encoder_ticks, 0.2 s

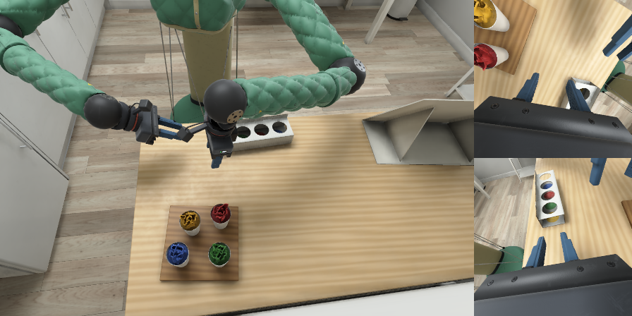R joints 74 29 -84 98 -59 55 -60, 708 135 98, -32 75 -57, 92 39 0, 30. L joints 62 46 -51 103 79 -103 -17, 790 265 139, 0 -15 -99, -91 -42 6, 54. Torso joints 658. Camera 1150 371 724, -53 -6 -85, -19 98 5
2895,2379,1097,3162,1378,2672,1361,30,2751,2575,1463,3214,2952,871,1858,54,658

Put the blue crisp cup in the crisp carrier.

2897,2384,1101,3162,1384,2680,1359,30,2811,2530,1409,3112,2932,873,1821,57,657
